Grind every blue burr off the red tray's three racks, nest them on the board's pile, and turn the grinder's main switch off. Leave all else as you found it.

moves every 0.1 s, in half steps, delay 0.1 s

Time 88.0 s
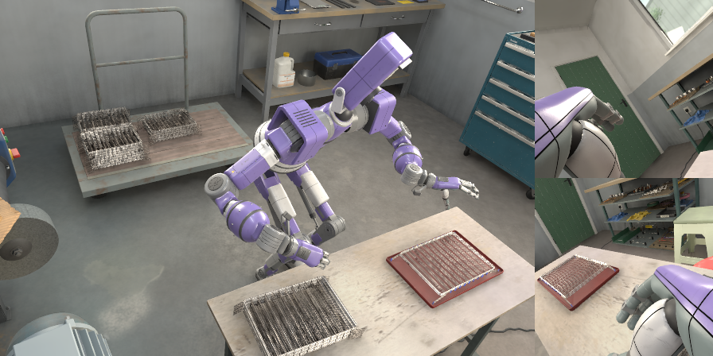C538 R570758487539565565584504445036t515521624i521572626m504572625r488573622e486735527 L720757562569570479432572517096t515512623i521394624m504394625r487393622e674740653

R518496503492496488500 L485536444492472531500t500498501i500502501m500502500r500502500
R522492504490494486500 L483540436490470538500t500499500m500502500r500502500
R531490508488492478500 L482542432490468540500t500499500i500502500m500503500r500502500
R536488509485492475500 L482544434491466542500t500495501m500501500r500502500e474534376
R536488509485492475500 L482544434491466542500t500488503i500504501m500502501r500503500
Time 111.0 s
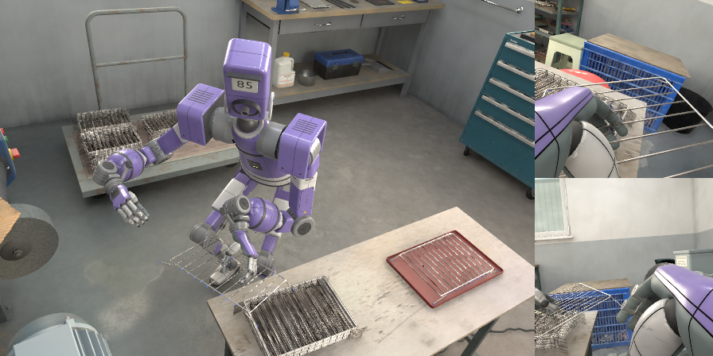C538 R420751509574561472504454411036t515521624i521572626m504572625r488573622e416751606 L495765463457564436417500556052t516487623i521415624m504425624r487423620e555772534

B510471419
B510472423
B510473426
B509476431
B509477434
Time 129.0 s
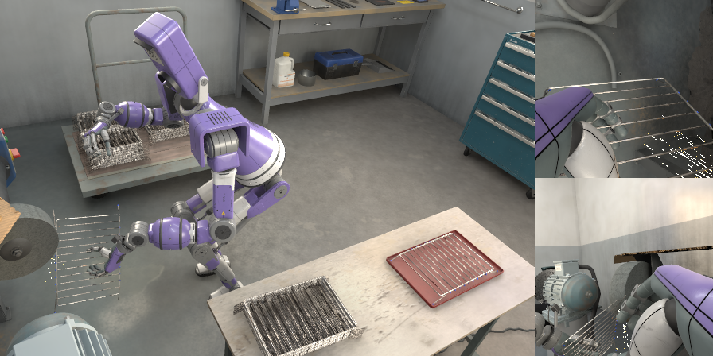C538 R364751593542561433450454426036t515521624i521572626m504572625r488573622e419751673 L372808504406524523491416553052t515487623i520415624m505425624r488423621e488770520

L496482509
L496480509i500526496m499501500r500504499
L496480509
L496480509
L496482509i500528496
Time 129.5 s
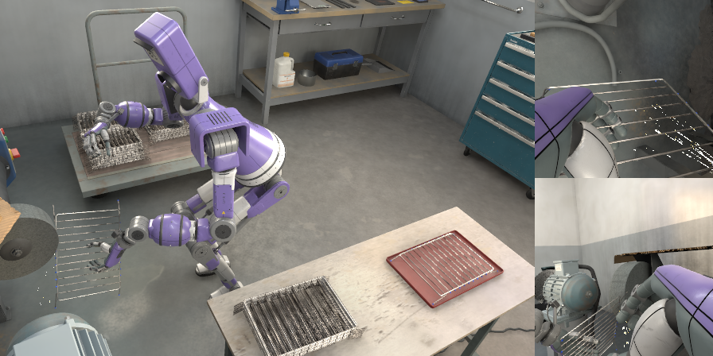C538 R364751593542561433450454426036t515521624i521572626m504572625r488573622e419751673 L372804507406525523491416553052t515487623i520415624m504425624r488424620e488770521

L497482511
L497482511
L496482509i500526497
L496480509t504465493i500525497
L498480509
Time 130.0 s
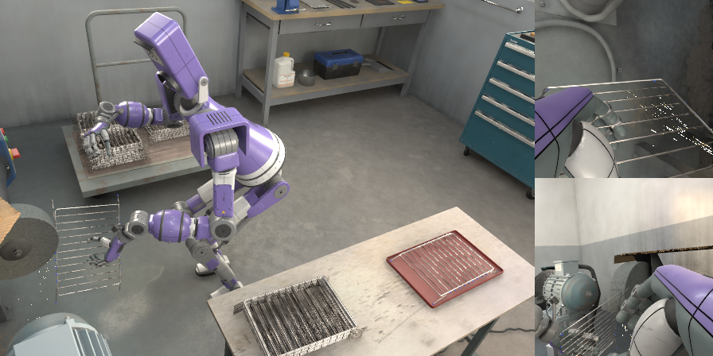C538 R364751593542561433450454426036t515521624i521572626m504572625r488573622e419751673 L372800510406525523491416553052t516487623i520415624m503425624r488424620e488770523

L496480509i501527497m501502500
L496480509t505466493i501529496
L496482509
L499482511
L499482511i500527496
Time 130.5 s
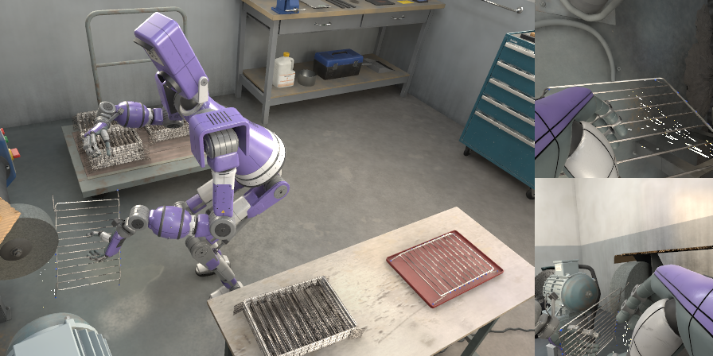C538 R364751593542561433450454426036t515521624i521572626m504572625r488573622e419751673 L372796512406525523491416553052t516486623i521415624m504424624r488423620e488771525

L496482509
L496482509
L496480509t503466493i500527497
L496480509
L497482511
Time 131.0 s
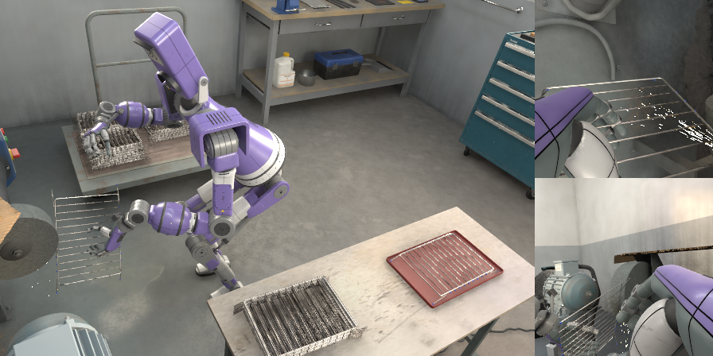C538 R364751593542561433450454426036t515521624i521572626m504572625r488573622e419751673 L372792515406525523491415553052t516486624i521415624m504424624r488424620e487771527

L497482511i500529496m500503499
L499482511
L498482509
L496484509t502466494i500527497m500502500
L497482511
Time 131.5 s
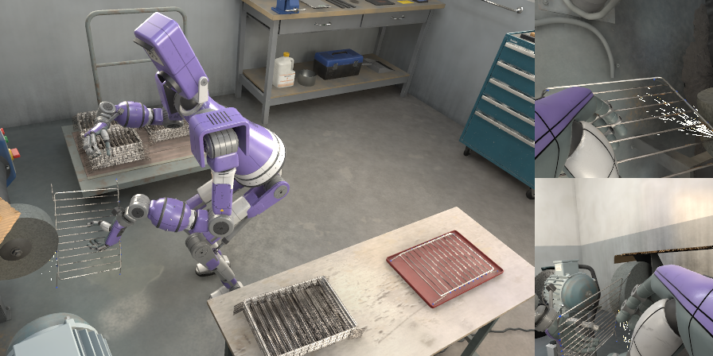C538 R364751593542561433450454426036t515521624i521572626m504572625r488573622e419751673 L371788517406525523491415552051t516486624i521415624m504425624r488424620e486771528

L497482511
L496482509t502466493i500529496
L498484509
L498482509
L499482511i499528496r499503501
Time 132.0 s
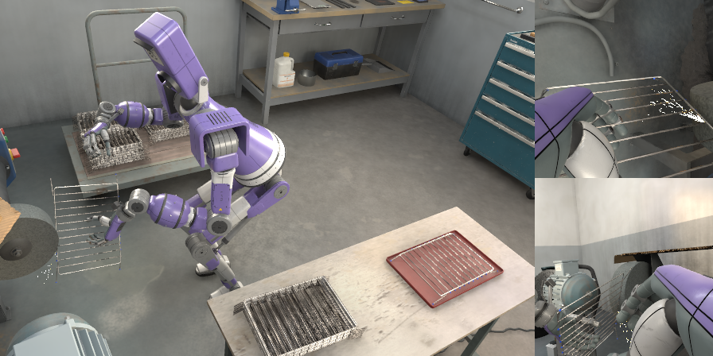C538 R364751593542561433450454426036t515521624i521572626m504572625r488573622e419751673 L371784520406525523491415552052t516486624i521414624m504425624r488424620e485772530

L496482509
L496484509
L498484509
L498484509
L499484511
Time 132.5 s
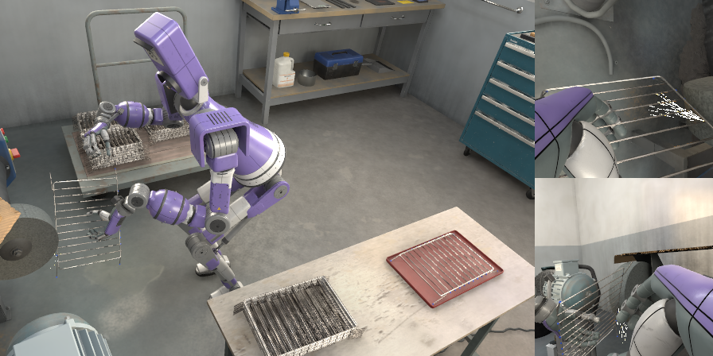C538 R364751593542561433450454426036t515521624i521572626m504572625r488573622e419751673 L370780522406525523491415552052t516486624i520415624m504425624r487423621e483772532

L497484511
L497482511t501466493r501502500
L498484509
L498484509
L498484509t500466493i501528497r500504499
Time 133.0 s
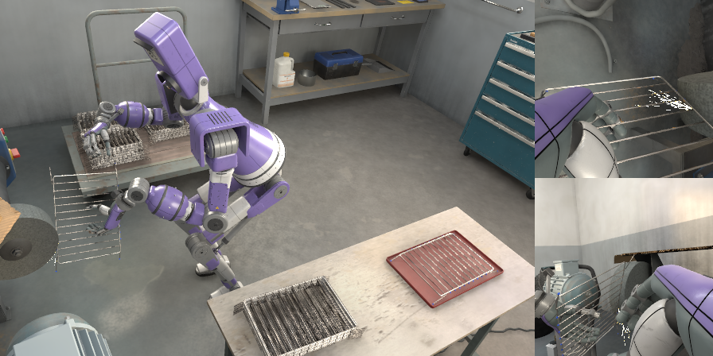C538 R364751593542561433450454426036t515521624i521572626m504572625r488573622e419751673 L370776525406525523491415552052t516486624i520415624m504425624r487423621e481772534

L498482509
L498484509
L496484509
L496484509
L498482509
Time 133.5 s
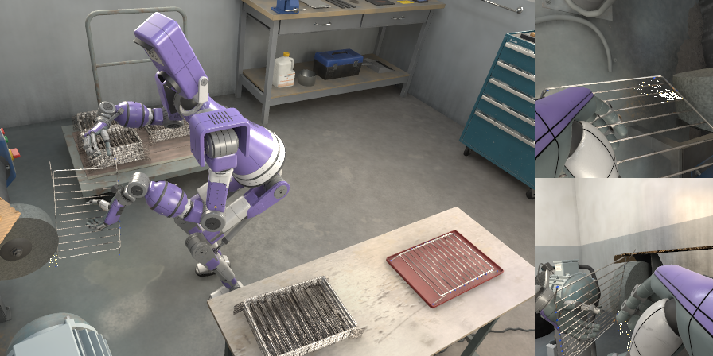C538 R364751593542561433450454426036t515521624i521572626m504572625r488573622e419751673 L370772527406525523491415552052t515486624i521414624m504425624r487424620e479772535

L498482509
L497482511
L497484511
L498484509
L498484509
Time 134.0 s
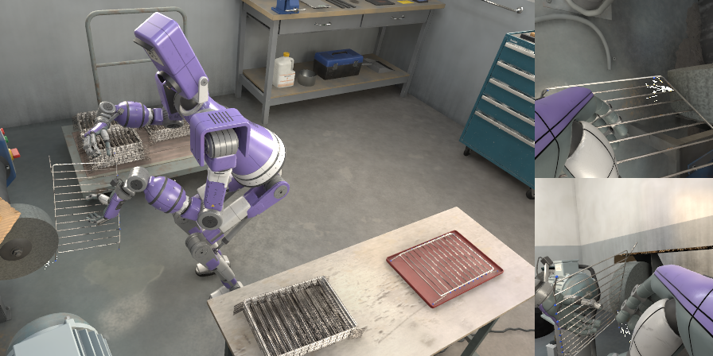C538 R364751593542561433450454426036t515521624i521572626m504572625r488573622e419751673 L369768530406525523491415552052t515486624i521414624m504425624r487424620e476772537

L500488506
L499494502
hold
hold
hold
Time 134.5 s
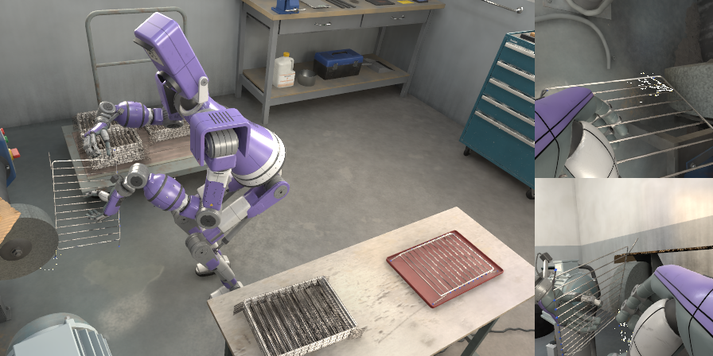C538 R364751593542561433450454426036t515521624i521572626m504572625r488573622e419751673 L369765531406525523491415552052t515486624i521414624m504425624r487424620e475772538

hold
hold
hold
hold
hold
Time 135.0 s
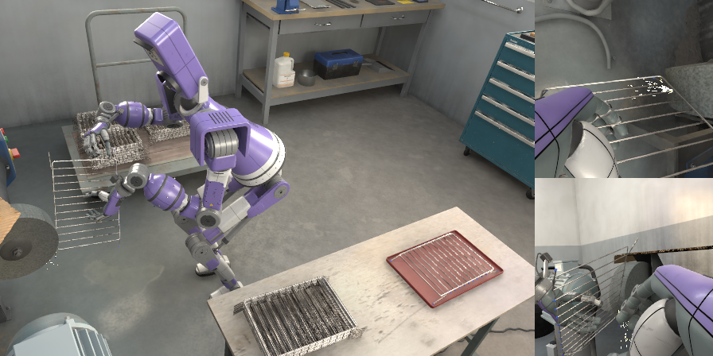C538 R364751593542561433450454426036t515521624i521572626m504572625r488573622e419751673 L369765531406525523491415552052t515486624i521414624m504425624r487424620e475772538

hold
hold
L510500508495502504500
L521502515490506509500
L533500522485510514500
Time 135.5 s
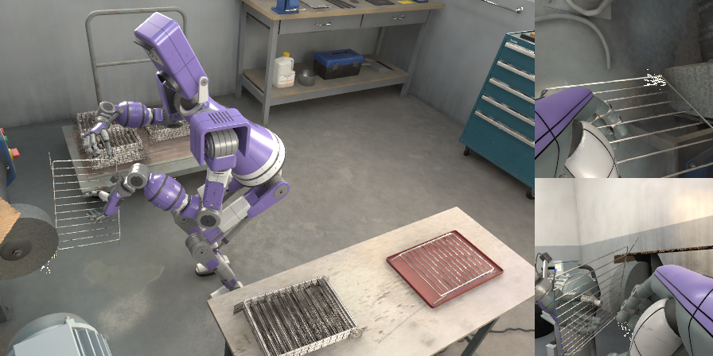C538 R364751593542561433450454426036t515521624i521572626m504572625r488573622e419751673 L370765532406524523491416553052t515486624i521414624m504425624r487424620e476772539

L542494524482512519500
L548492522481516522500e587496476
L546492516481516522500e586490466
L536498505481516522500
L524504498482514519500
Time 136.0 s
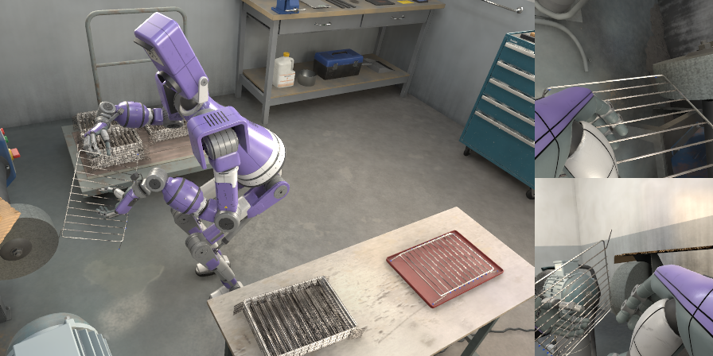C538 R364751593542561433450454426036t515521624i521572626m504572625r488573622e419751673 L380764537406513531511425565052t514486624i522414624m504425624r487423620e495771535

L514514490486512516500
L507518488489510513500
L505518488491508511500i500527497m501503499r500503501
L506516490491506511500
L508516492491504511500r500500501
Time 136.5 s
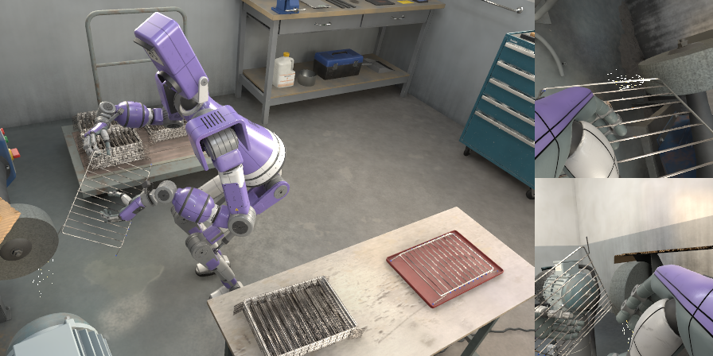C538 R364751593542561433450454426036t515521624i521572626m504572625r488573622e419751673 L384767536408505540527435571052t516486624i520414624m504425624r487424620e506768527

L509518494491504511500
L516522498489506511500
L523530500488508516500t499466493m500501500r500504499
L529538498483510521500i501530496
L528544496480510524500
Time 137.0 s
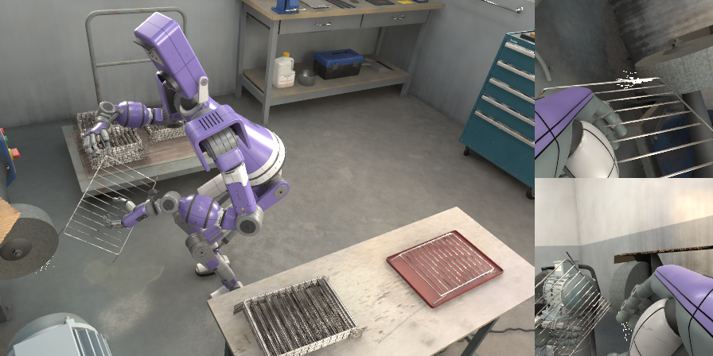C538 R364751593542561433450454426036t515521624i521572626m504572625r488573622e419751673 L388773535410500544536443574052t516486624i520414624m504425623r488423621e513765526

L525546491478512525500
L518544489476512527500
L506522490474512528500
L493498498474512526500
L482472501474514526500t504466493m500503499
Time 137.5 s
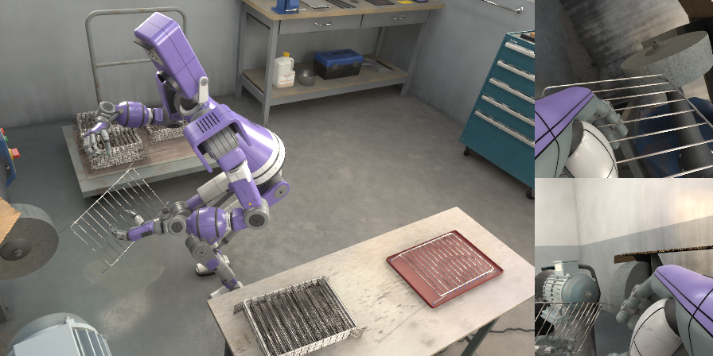C538 R364751593542561433450454426036t515521624i521572626m504572625r488573622e419751673 L393782533416491553552466578052t514486624i521415624m504425624r488423620e518764534

L476458504472514526500
L475452507470514527500e469514492
L476452511471512524500
L479452514469514523500
L482452517469514523500
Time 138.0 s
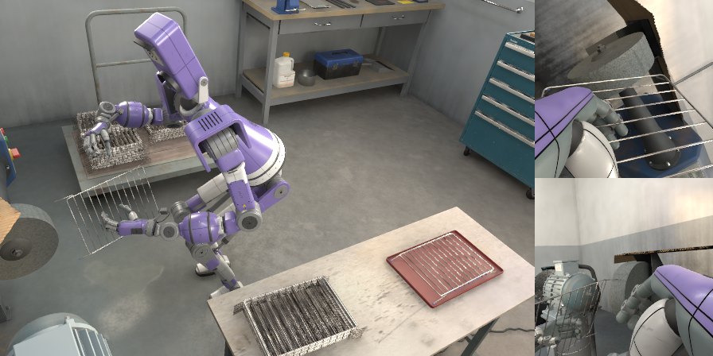C538 R365751593542561433450454426036t515521624i521572626m504572625r488573622e419751673 L388773535426488567567503574051t514486624i521415624m504426623r488423620e510767533

L485452521469514523500
L487452520469514523500
L490464515467516522500
L493480506468516519500
L500504492467516517500
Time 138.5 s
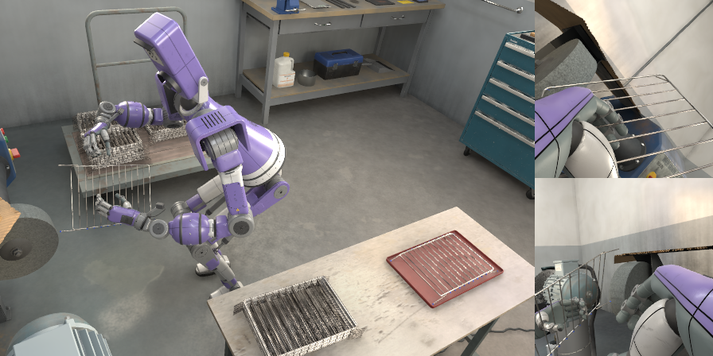C538 R364751593542561433450454426036t515521624i521572626m504572625r488573622e419751673 L384762540438495578572536560051t514486624i521415624m504426623r488423620e504768525

L504526478469514517500
L501536466469514515500t504466493i499529496m500501500e465500472
L494536462472514512500
L492532463476514511500
L493528467482512509500
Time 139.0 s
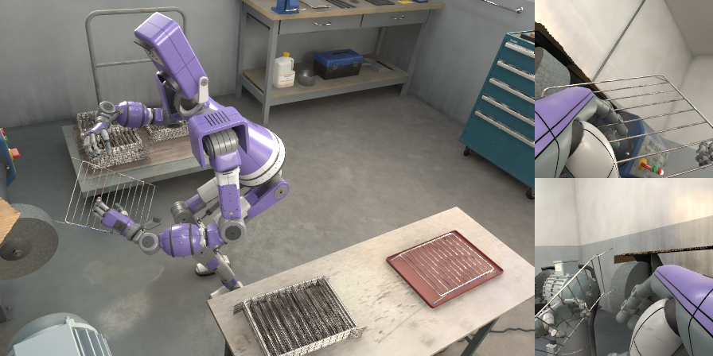C538 R364751593542561433450454426036t515521624i521572626m504572625r488573622e419751673 L384768535448510585571560536051t515486624i521415624m504425623r488423620e496768517

L495520472488508508500
L496516478493506504500
L498514484494506502500
L498514484492506502500
L502516483492506502500t505463492i498526496
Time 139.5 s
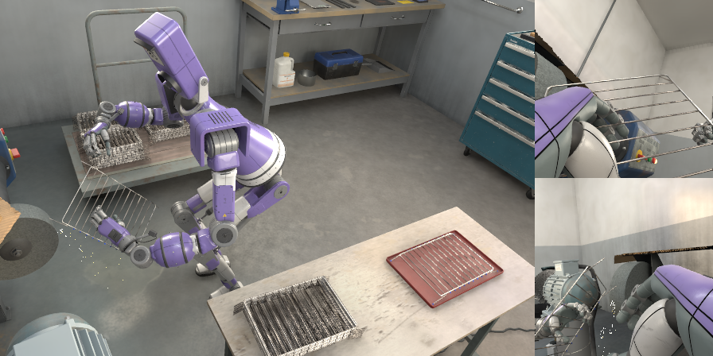C538 R365751593542561433450454426036t515521624i521572626m504572625r488573622e419751673 L384773529454516587568569523052t514488624i522417624m504426623r488424620e489767512

L503516482491508505500
L502510483488512508500
L494504485484514511500
L479498485480516512500
L466494482477518515500
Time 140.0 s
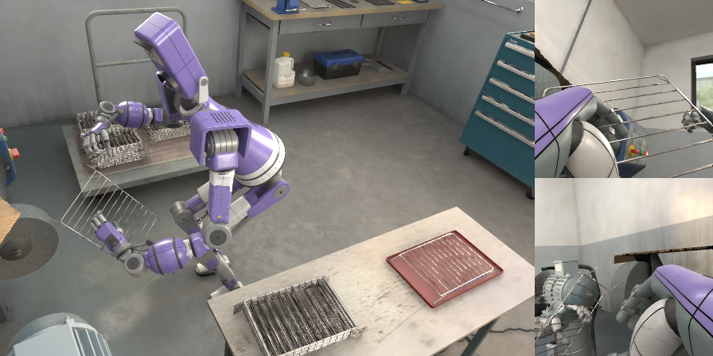C538 R365751593542561433450454426036t515521624i521572626m504572625r488573622e419751673 L385777526460522589565575511051t515487624i521416624m504426623r488424620e483766507

L452492476477518515500
L443492474479518514500
L446490477484514509500
L455486481489508505500t503465493r500502500
L474490488494502502500
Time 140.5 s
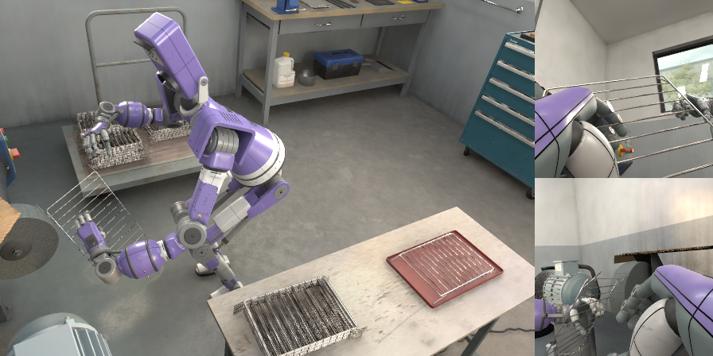C538 R364751593542561433450454426036t515521624i521572626m504572625r488573622e419751673 L374775520470535589554583485051t516487624i521416624m504426623r487424620e462758499

L488494495498500501500
hold
hold
hold
hold
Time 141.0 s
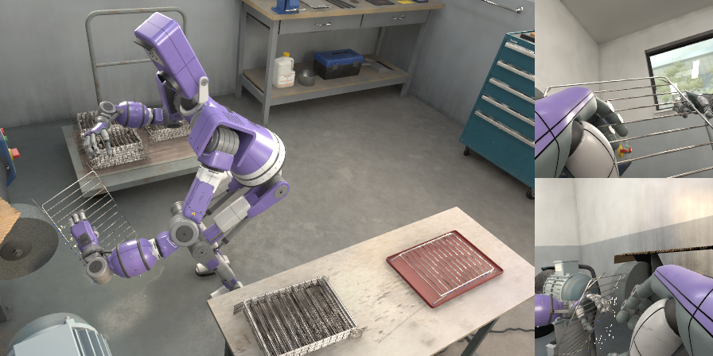C538 R365751593542561433450454426036t515521624i521572626m504572625r488573622e419751673 L371774519471538588552583481052t515487624i521416624m504426623r488423620e457756498

hold
hold
hold
hold
hold
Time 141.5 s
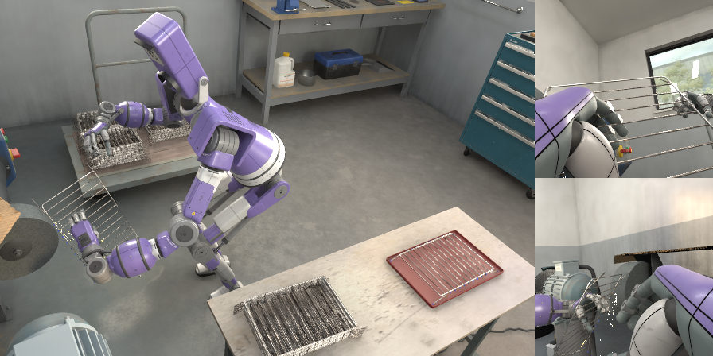C538 R365751593542561433450454426036t515521624i521572626m504572625r488573622e419751673 L371774519471538588552583481052t515487624i521416624m504426623r488423620e457756498

hold
hold
hold
hold
L498498499
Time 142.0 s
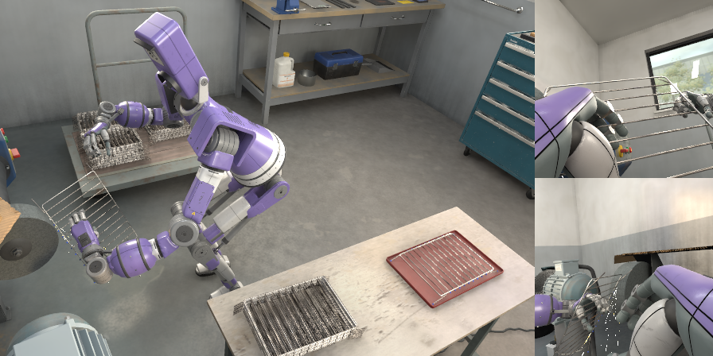C538 R365751593542561433450454426036t515521624i521572626m504572625r488573622e419751673 L371774519471538588552583481052t515487624i521416624m504426623r488423620e457756498

L498496499
L496494499
L494490500
L492486500
L490484501
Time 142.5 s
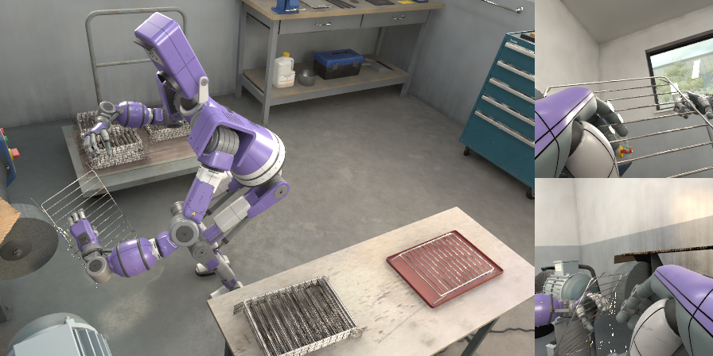C538 R365751593542561433450454426036t515521624i521572626m504572625r488573622e419751673 L370773519471538588552583482052t516487624i521416624m504426623r488423620e457756498

L488482501
L488482501
L488482501
L488482501
L488482501
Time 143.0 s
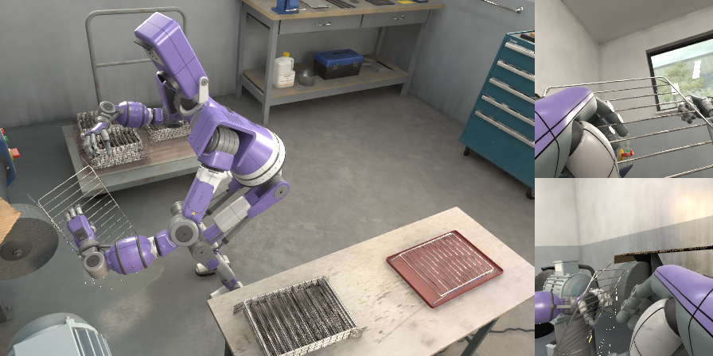C538 R365751593542561433450454426036t515521624i521572626m504572625r488573622e419751673 L368769520471538588552583482052t516487624i521416624m504426623r488424620e457756498

L490482503
L490482503
L490482501t501465493m500500501r500503500
L488482501
L488482501
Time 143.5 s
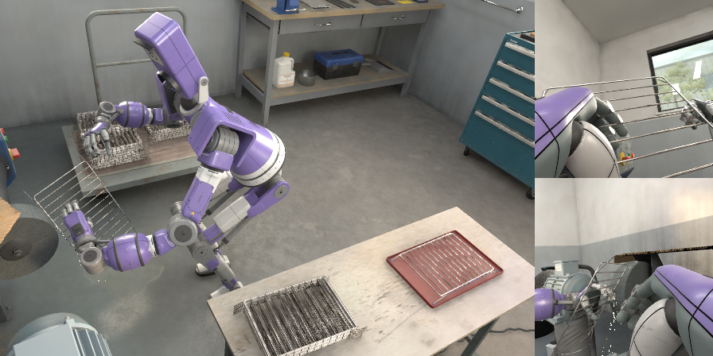C538 R365751593542561433450454426036t515521624i521572626m504572625r488573622e419751673 L366765521471537588553583482052t517487624i521416624m504425624r488424620e456755498

L488482503
L490482503m500502499r500502501
L490482503
L490482501
L490484503
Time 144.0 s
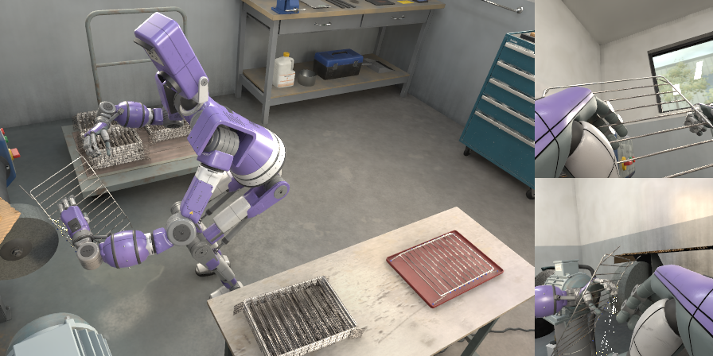C538 R365751593542561433450454426036t515521624i521572626m504572625r488573622e419751673 L363761522471537588553583482052t516487624i521416624m504426624r488423621e455755497

L488482503t500465492r500502500
L488482503
L490482503
L490484503
L490484503t500465493r500503499
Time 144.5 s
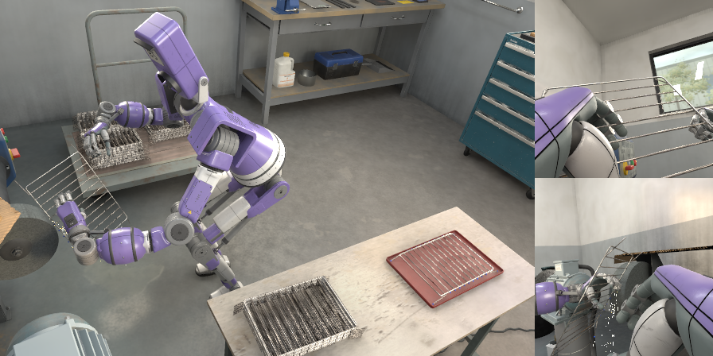C538 R365751593542561433450454426036t515521624i521572626m504572625r488573622e419751673 L361757523471537588553583482051t516487623i520416624m504426623r488423621e454754497

L491484505
L490482503
L488482503
L488482503
L490484503
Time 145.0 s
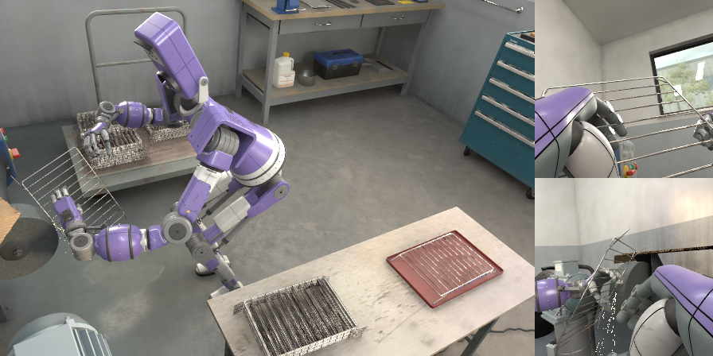C538 R365751593542561433450454426036t515521624i521572626m504572625r488573622e419751673 L358753524471537588553583483051t516487623i520416624m504426623r488424620e452753497

L490484503
L490484503
L490484503
L490484503
L491482505
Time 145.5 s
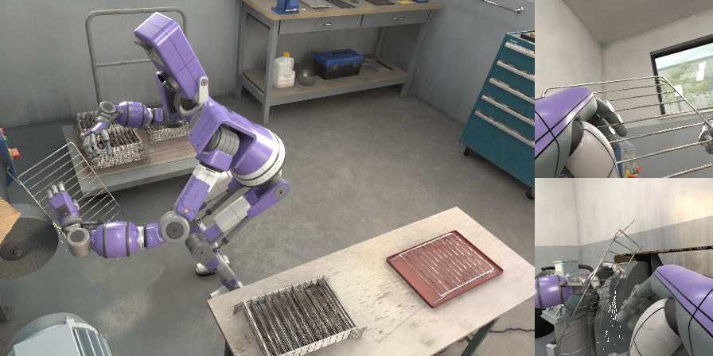C538 R364751593542561433450454426036t515521624i521572626m504572625r488573622e419751673 L356750525471537588553583483051t515487623i520416624m504426623r488424620e450751496

L490484503
L490484503
L490486503
L491484505
L488484503
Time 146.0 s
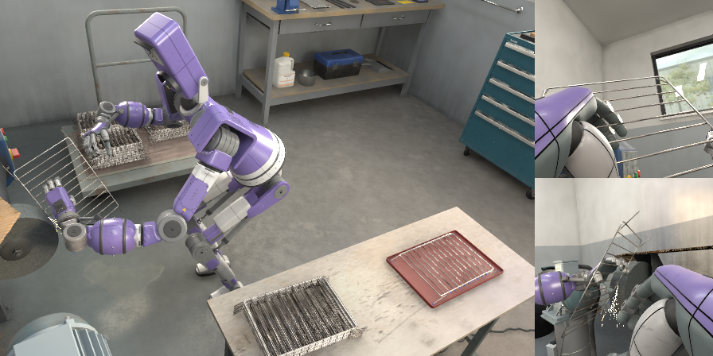C538 R365751593542561433450454426036t515521624i521572626m504572625r488573622e419751673 L353745526471537588553583483051t515487623i520416624m504426623r488424620e448750496

L488484503
L490484503
L490484503t500465493i500526497m501500500r500503500
L490482503
L490484503
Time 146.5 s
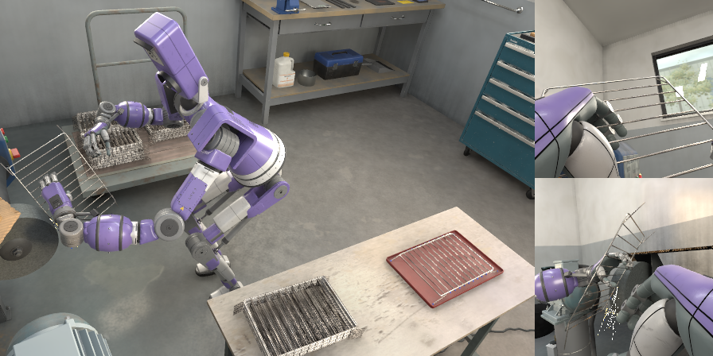C538 R365751593542561433450454426036t515521624i521572626m504572625r488573622e419751673 L351742527471537588553583483051t515487623i520416624m504426623r488424620e446748496

L490484503i500528496m500501500
L490486503
L488484503
L490484503
L490484503
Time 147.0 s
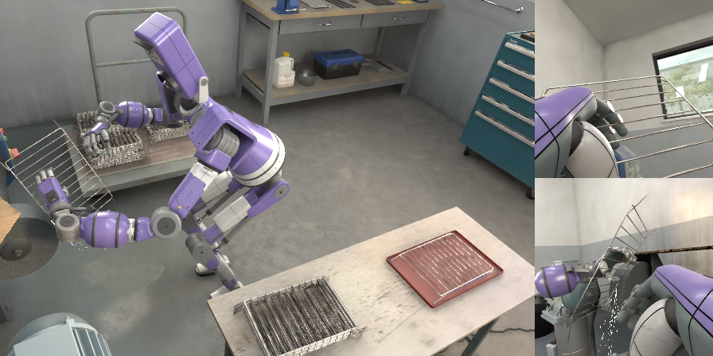C538 R365751593542561433450454426036t515521624i521572626m504572625r488573622e419751673 L348738528471537588554583483052t515487623i521416624m505425624r488424620e444747496

L491486505
L491484505
L490484503
L490484503
L488484503
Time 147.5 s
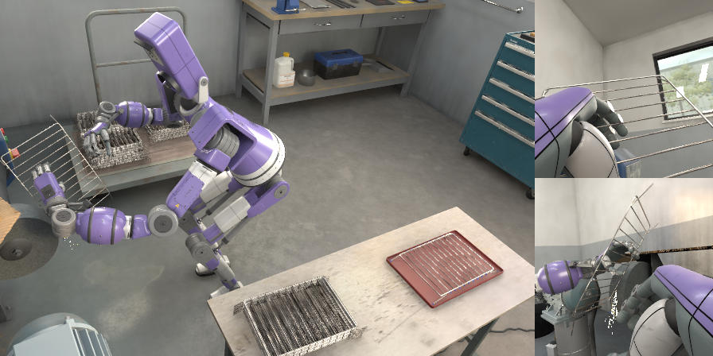C538 R364751593542561433450454426036t515521624i521572626m504572625r488573622e419751673 L346734529471537588553583483052t515487623i521416624m505425624r488424620e441745496

L488482503
L490486503
L496492501
Lt501465493i499527497r500501500
hold
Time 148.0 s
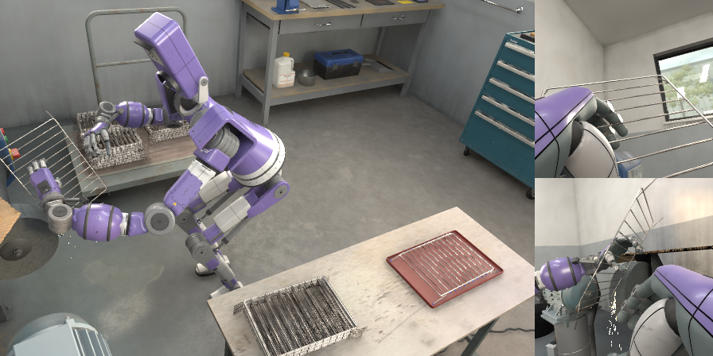C538 R364751593542561433450454426036t515521624i521572626m504572625r488573622e419751673 L343730530471537588554583483052t515487623i521416624m505425624r488424620e439743496

hold
Li500528496r500503500
hold
hold
hold
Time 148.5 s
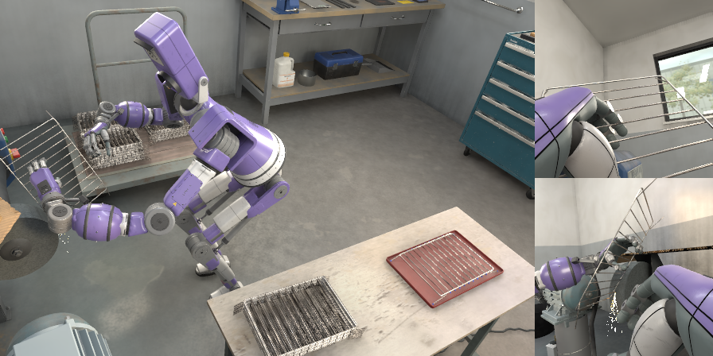C538 R365751593542561433450454426036t515521624i521572626m504572625r488573622e419751673 L344730530471537588554583483052t515487623i521415624m504425624r488424620e439743496

hold
Lr500501500
hold
L500500500500500500500
L503494503r500503500
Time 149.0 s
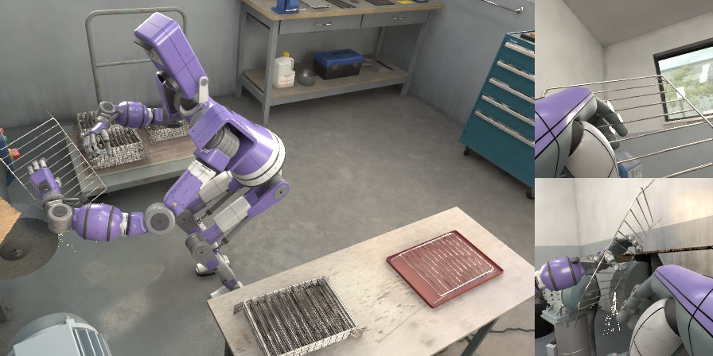C538 R365751593542561433450454426036t515521624i521572626m504572625r488573622e419751673 L344730530471537588554583483052t515487623i521415624m504425624r488424620e439743496

L506486509497504503500
L506470515495506505500
L501450520495506505500
L495438518493506504500t503465493
L486436510493506504500
